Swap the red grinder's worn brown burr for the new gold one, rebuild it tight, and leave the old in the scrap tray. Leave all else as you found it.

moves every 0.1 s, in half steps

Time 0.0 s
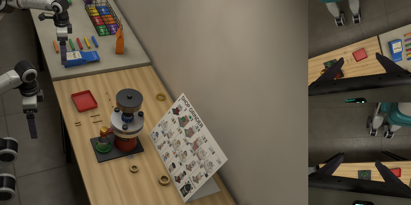C544 R418779492500600500479500598128e361731448 L426779606500600500479500598128e356730629

hold
R500496500 L500496500
R500484500e500484500 L500484500e500484500
R500468500e500466500 L500468500e500466500
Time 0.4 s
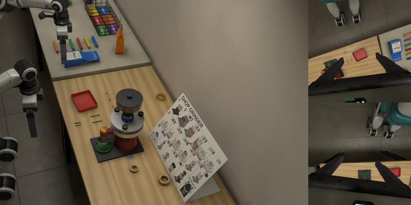C544 R418776492500600500479500598128e361730448 L426777606500600500479500598128e357729629

R500456500e500458500 L500456500e500458500
R500448500e500456504 L500448500e503458496
R500454500e499458503 L500454500e501460497
R500460500e500460500 L500462500e500460500
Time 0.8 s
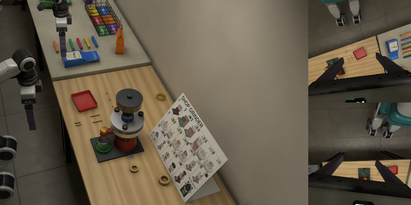C544 R418765492500600500479500598128e361720448 L426766606500600500479500598128e357720629

R500460500e500460500 L500460500e500460500
R500460500e500460500 L500458500e500460500
R500462500e500460500 L500462500e500460500
R500462500e500460500 L500462500e500460500
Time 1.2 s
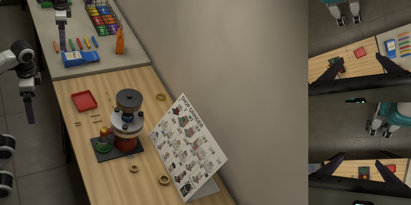C544 R418756492500600500479500598128e361711448 L426757606500600500479500598128e357711629

R500464500e501462497 L500464500e499460503
R500474500e502466495 L500474500e498462505
hold
hold
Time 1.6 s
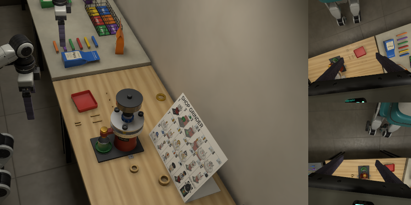C544 R418752492500600500479500598128e361704447 L426753606500600500479500598128e356703629

hold
hold
hold
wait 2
R499498494500502500500
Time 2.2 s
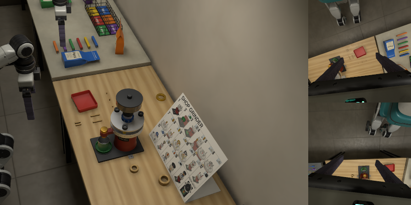C544 R418752492500600500479500598128e361705448 L426753606500600500479500598128e356704629

R498496486501504497500
R497496479503506496500
R497496475503508496500e479504484
R496496469503510496500e473504482
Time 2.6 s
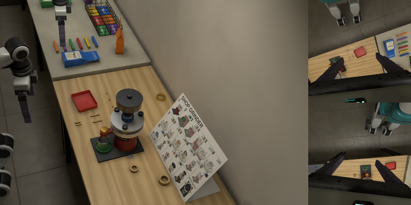C544 R417751487503600501485499599128e358706444 L426753606500600500479500598128e356704629

R493496463504512494500e471508476
R492498460505514493500e468514471
R490498456506514495500e467518469
R489502454506514495500e466524467
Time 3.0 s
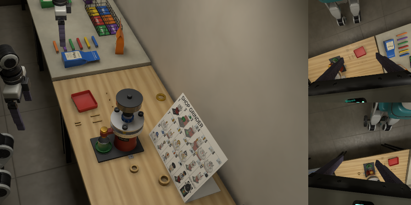C544 R415751478508600506495495600128e351709438 L426753606500600500479500598128e356704629

R487506455508516494500e463528465
R485508456511516495500e463534465
R485512456511514495500e466540463
R487518460511514495500e469546464
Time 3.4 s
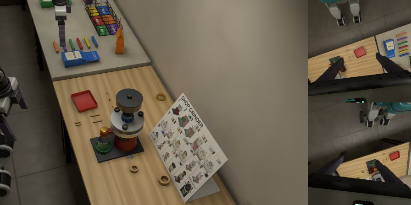C544 R412753468514598513506486599128e343717430 L426753606500600500479500598128e356704629

R487524469513512496500e472550465
R489528477514510498500e477554467
R492530484514508498500e484558468
R494534492514506498500e491562471
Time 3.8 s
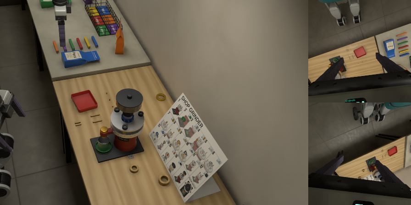C544 R410760463518596523513474596128e338730422 L426753606500600500479500598128e356704629

R497534504516504497500e497564475
R502534514514500498500e506562480
R503532525512496497500e516562483
R506530535512494497500e523562487
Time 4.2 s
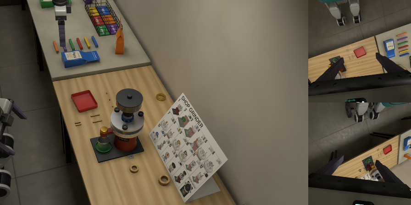C544 R410767467521592534511463592128e339744417 L426753606500600500479500598128e356704629

R507524543511490495500e532554493
R509520551508488494500e540554496
R511516559506486495500e549546501
R508510563504484494500e552534506
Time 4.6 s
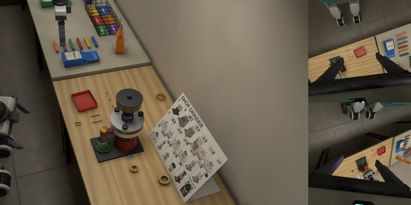C544 R413771479521589541500458591128e348755416 L426753606500600500479500598128e356704629

R505504566500484491500e554528510
R504500569499484489500e556518515 Le499498498
R504496567497482490500e555508518
R500492569494482487500e556496520 Le498498501
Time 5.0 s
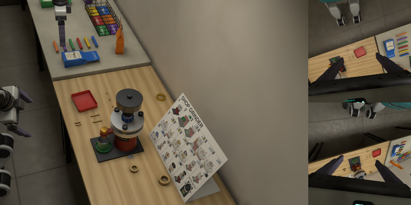C544 R413771494522588543485460590128e360760419 L426753606500600500479500598128e356703629

R498490565491482486500e548488521
R495488558491484486500e546484522
R492490553490486485500e540478523
R492490548489486486500e535470523
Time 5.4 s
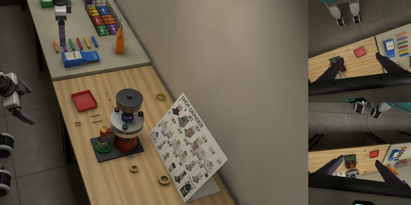C544 R412769507527588538471470591128e371756425 L426753606500600500479500598128e356703629

R492490544489486486500e532466525
R492490539489488486500e527466523
R492492533489490486500e521466521
R491492527489492486500e517464521
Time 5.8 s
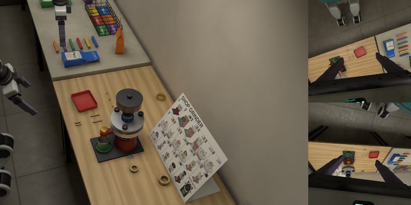C544 R410767515534588532460483590128e378748430 L426753606500600500479500598128e356703629

R493494521489494487500e511466517
R495494518489494487500e509468518
R496494515490496489500e510474515
R496496511491498491500e507474514
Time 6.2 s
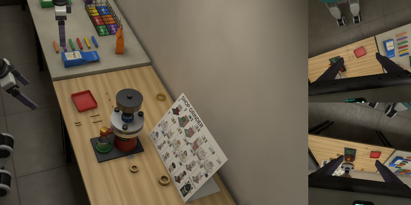C544 R409766519541587526456494590128e380741434 L426753606500600500479500598128e356703629

R497498508492498493500e503478510
R496498506495498494500
R497498504496498495500
R499498503
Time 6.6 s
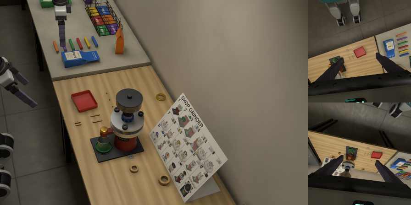C544 R409765520544587522455500589128e381737436 L426753606500600500479500598128e356704629

hold
hold
hold
B500500496
B501500488
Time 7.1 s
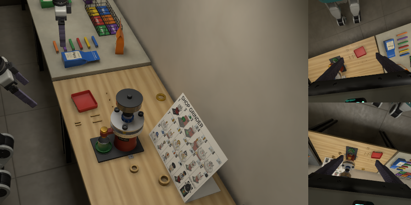C544 R408765519545587522455500590128e381737436 L426753605500600500480500598128e357704629

B503500477
R501500497 B504500467
L501500497 B505500457
L501500497 B506500449
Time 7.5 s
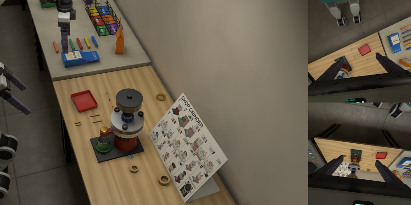C544 R406765508547587517466500594128e371737430 L434753592500600500491500600128e366704624

B507499442
B508499436
R499500498 B509500430
L499500498 B509500426
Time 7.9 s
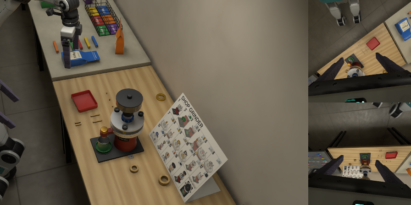C544 R400765490549587507486500599128e350737420 L443753565500600500512500599128e383704612

B509499423
B509499422
B509499422
B509499424
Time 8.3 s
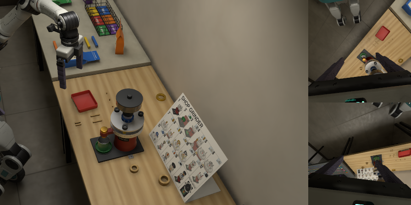C544 R387765470550587495510500600128e322737414 L447753533500600500535500594128e400704592

B508500427
B508500431
B508499436
B507499443
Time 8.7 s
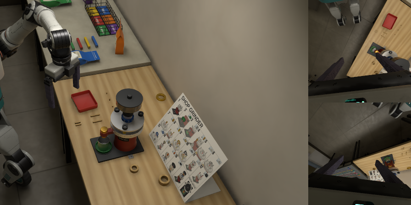C544 R372765456548587485530500595128e296737415 L445753505500600500554500584128e411704572

B505500451
L501498502 B504500459
R501500502 L502498504 B504500468
B503500479
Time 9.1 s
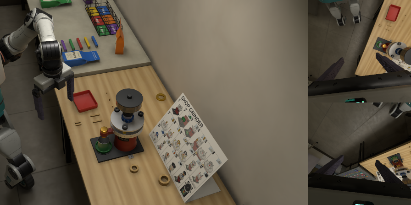C544 R363765449546587480541500591128e281737418 L441753490500600500563500577128e415704559

B501500489
R502500504 L502500504 B503500497
B513500500
B526500501
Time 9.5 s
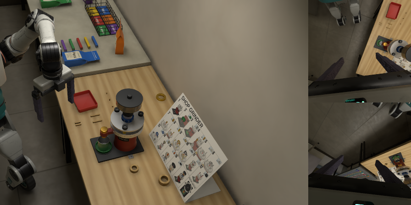C544 R363765448546586479542500591128e281737418 L441752488500600500564500577128e417704556

B539500500
B549500500
B556500500
B559500500
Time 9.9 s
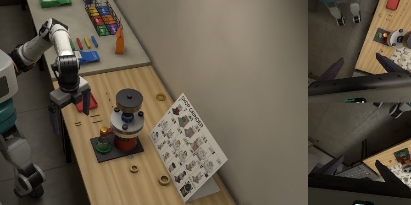C544 R382765432545587479542500591128e296737404 L460753472500600500564500577128e433704543

B560500500
B558500500
B552500500
B543500500
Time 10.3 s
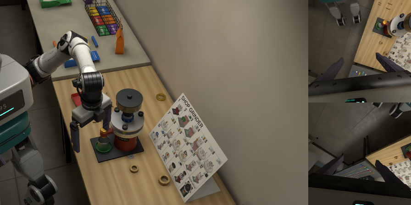C544 R402766416545587479542500591128e316737388 L480753456500600500564500577128e453704526

R498498501 L496498502 B532500500
B520500500
hold
B502500506
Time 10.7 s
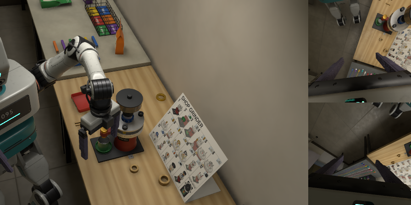C544 R407766411545587479542500591128e324737382 L485753451500600500564500577128e460704520

B503500515
B508500526
L504504500 B512500536
B515501545
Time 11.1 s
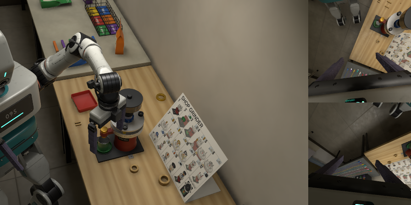C544 R419765413547587483534500594128e336737377 L492753460500600500557500582128e461704525

R501500502 L501498502 B517501553
B519501560
R503500501 L503500501 B520501566
B522501571
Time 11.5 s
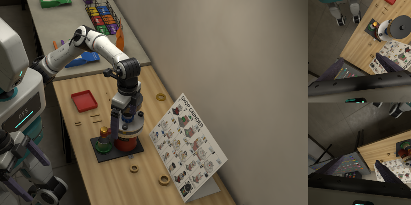C544 R443765420549587493515500599128e367737369 L507753480500600500540500592128e464703538

B523502574
B524502577
B524502578
L499500503 B524501578
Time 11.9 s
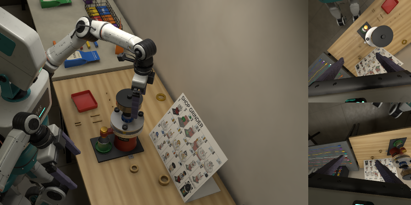C544 R471765435549587505491500600128e409737367 L518753509500600500517500599128e463704554

L498500501 B523501576
B523502573
B521502568
B519501563
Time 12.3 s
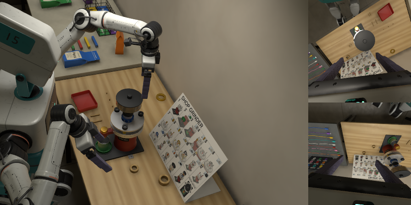C544 R493765454547587515469500595128e448737374 L523753536500600500495500600128e458703569

B517501556
B515501548
B512500539
R499500498 L499500498 B509500530
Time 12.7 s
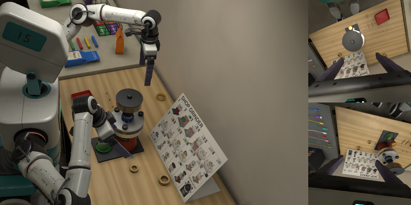C544 R504765468545587522456500590128e473737384 L522753554500600500481500598128e454703578

B506500520
L501500497 B503500510
R499500498
hold
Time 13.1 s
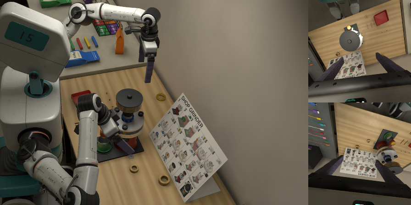C544 R506765471544587523454500589128e479737387 L522753557500600500478500598128e452704580

hold
L500500500
hold
hold
R502502521503496496500 L486514513e489500528
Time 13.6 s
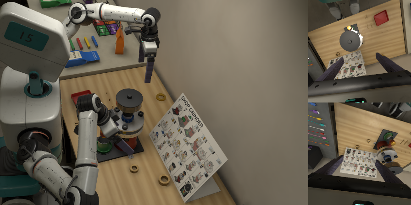C544 R506765471545586524454500589128e479737387 L522753557500600500478500598128e453704580

R505504547505490493500 L471530527e477504558
R506508573506482488500 L456544543e467514583
R509510591506478486500 L447556552e457516590
R511510601511476486500 L441562557e449518587
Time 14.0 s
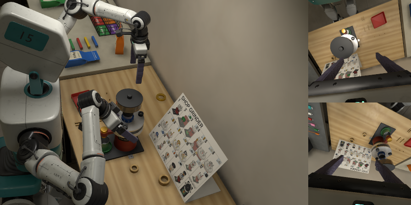C544 R508767489548581534442500581128e485735393 L511764567500600500478500598128e445706596

R511508606513476485500 L439564558e451532588
R509508607515476484500 L439566558
R509510607515476486500 L441568557e452548576
R508508605515476486500 L440570556e453556574
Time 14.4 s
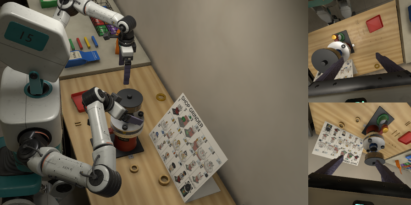C544 R510770512548571551428500569128e494736405 L498779580501600500478500598128e433714615

R508508605515476486500 L442572555
R507508606516474488500 L444572554e450562557
R507508606516474488500 L446574553e452570552
R509506600517478489500 L452576548e455568544
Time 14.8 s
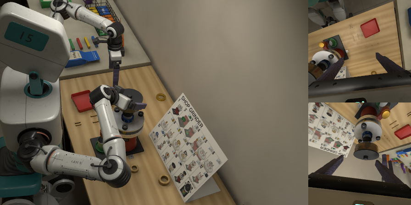C544 R511771535543561567416500554128e501740417 L486795592501600500478500598128e422729628

R506506590515480490500 L459574540e462568536
R505504566512484492500 L474558524e476550523
R505502542509490496500 L487540511e489524510
R504502518 L495520504e497510504
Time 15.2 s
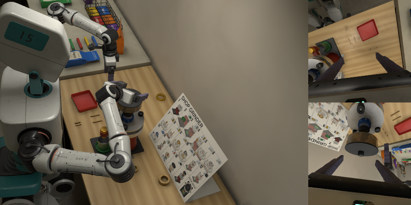C544 R512772548538554575411500546128e505745425 L481807596500600500478500598128e416739634

hold
R500500500502500499500
hold
hold
hold
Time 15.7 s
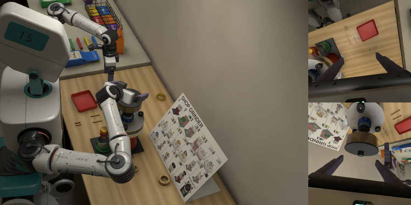C544 R512772548539553576411500546128e505746425 L481807597500600500478500598128e416740634

R500518500
R503538501
R503552501
R500558500
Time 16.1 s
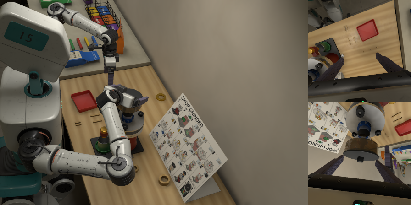C544 R513778549539553576411500546128e506750425 L481807597500600500478500598128e416740634

R498558501
R500554500
R500544500
R500532500
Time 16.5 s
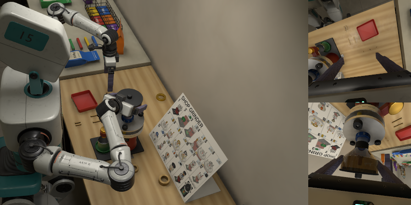C544 R512791549539553576411500546128e507758425 L481807597500600500478500598128e416740634

R500516500
hold
hold
R500500500500500500476
hold
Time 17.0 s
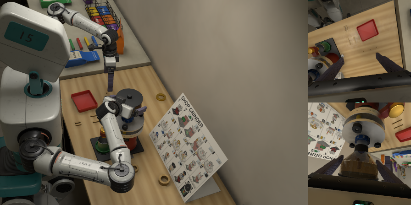C544 R512793549539553576411500546128e507760425 L481807597500600500478500598128e416740634

hold
hold
R500496500
R500478500
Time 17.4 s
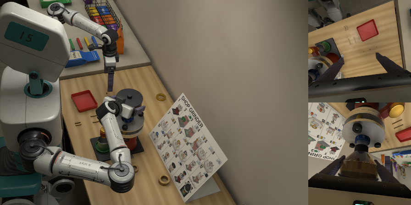C544 R512793549539553576411500546114e507760425 L481807597500600500478500598128e416740634

R502458499 L501500497500502500460
R505450496500502500500 L504498485500508500460
R512454488500504500500 L509498469500514500460
R526476472500508500500e491478473 L517496452500524500500
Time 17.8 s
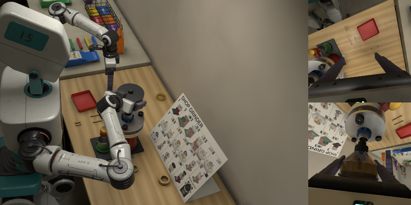C544 R513785548539553575411500546114e506753424 L482807594500600500482500598120e418738633

R543500455500510500500 L521496439500532500460
R556522442500512500500 L524496431500534500460
R563540434500514500500 L523496429500536500471
R564550431500516500500 L524494431499536498500e553474468
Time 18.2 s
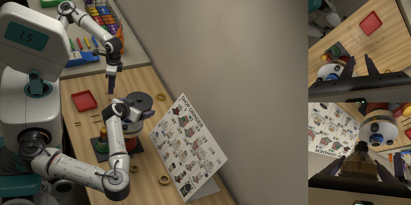C544 R525788535546553571416500555114e502756413 L487806579500600501510499599040e431733627

R563554432500516500500 L522494431498534501500e553474463
R562556435500516500500 L524494431498534501500e554478460
R562558435500516500500 L524496431499536498500
R562560435500516500500 L523496433499534498500
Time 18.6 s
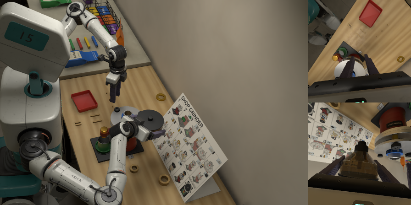C544 R539801521555553565423500564114e497764402 L492805563500600500537500593040e443727619

R560562435500516500500 L520496439500530500500
R559562438500516500500 L516498455500524500500
R557564439498516501500 L510498471497516499500
R554568441498516501500 L503498488
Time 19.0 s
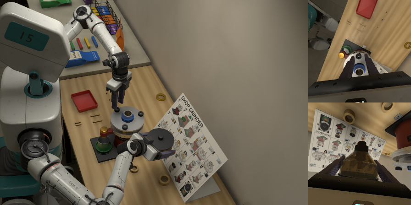C544 R552815507562553558432499573114e492771395 L496804553500600500553500585040e451727612

R551572444499516498500 L501498497500502500500
R544576452500514500500 L500500500
R534574461500512500500
R519558480500510500500
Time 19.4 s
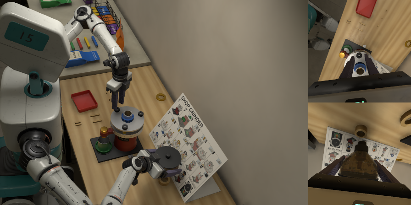C544 R562832496568553551440500580114e489779394 L496804552500600500554500584040e451727612

R505538493
R502518499e495520503
hold
R498500501
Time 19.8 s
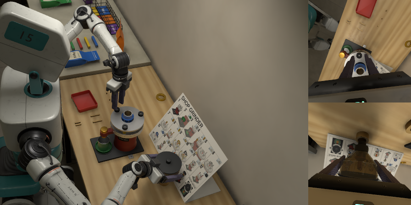C544 R563837495569553550442500581114e488783395 L496804552500600500554500584040e451727612

hold
hold
hold
R502500499498500501500
R504506500495500507500
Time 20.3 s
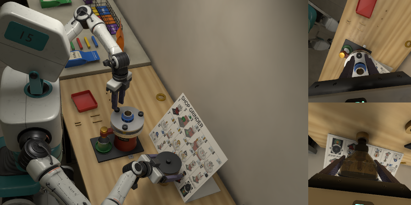C544 R563837495568554549442500581114e488783395 L496804552500600500554500584040e451727612

R505510502492500511500
R504510503490500511500
R504510503492500511500
R503508501496500506500
